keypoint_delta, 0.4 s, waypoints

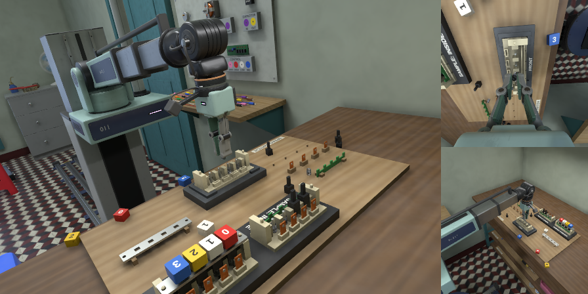R -33 245 579, 1 100 0, -60 0 80, 9. Base. Camera 352, -6 38 92, 99 15 0

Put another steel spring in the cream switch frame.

R487514494496500504500500496 B500500500
